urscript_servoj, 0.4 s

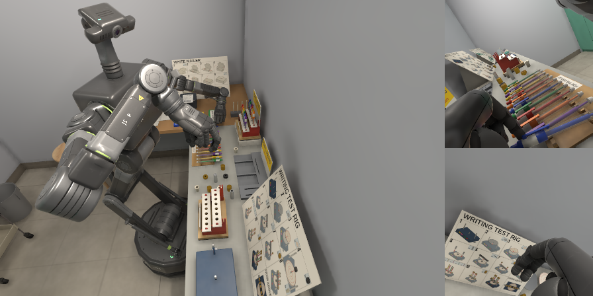R joints 104 57 -64 121 82 -101 60, 397 -221 488, 0 0 -100, 100 1 0, 43, tips 15 18 124, 24 76 126, 6 76 126, -10 40 66, -21 39 59. L joints -14 55 5 65 119 -96 -109, 220 444 43, -7 -45 -89, -23 88 -42, 2, tips 15 -34 124, 16 -60 125, 6 -44 73, -10 -40 65, -22 -39 59. Torso joints 384. Base. Camera 599 -689 928, -21 71 -67, 97 25 -4
servoj([1.8094, 0.9889, -1.1235, 2.1164, 1.4307, -1.7671, 1.0558]) # right
rq_move(141) # right
set_thumb([0.015, 0.018, 0.124]) # right
set_index([0.024, 0.076, 0.126]) # right
set_middle([0.006, 0.076, 0.126]) # right
set_ring([-0.010, 0.040, 0.066]) # right
set_little([-0.021, 0.039, 0.059]) # right
servoj([-0.2433, 0.9525, 0.0915, 1.1321, 2.0713, -1.6702, -1.8997]) # left
rq_move(249) # left
set_thumb([0.015, -0.034, 0.124]) # left
set_index([0.016, -0.060, 0.125]) # left
set_middle([0.006, -0.044, 0.073]) # left
set_ring([-0.010, -0.040, 0.065]) # left
set_little([-0.022, -0.039, 0.059]) # left
set_torso([0.384])
set_base([0.000, 0.000, 0.0000])

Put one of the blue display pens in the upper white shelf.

servoj([1.8078, 0.9901, -1.1239, 2.1182, 1.4297, -1.7655, 1.0565]) # right
servoj([-0.3903, 1.0398, 0.1496, 1.3510, 2.0504, -1.5621, -1.7997]) # left
rq_move(255) # left
set_thumb([0.016, -0.037, 0.124]) # left
set_index([0.015, -0.058, 0.125]) # left
set_middle([0.006, -0.043, 0.074]) # left
set_little([-0.021, -0.039, 0.059]) # left
set_base([0.000, 0.000, -0.0001])
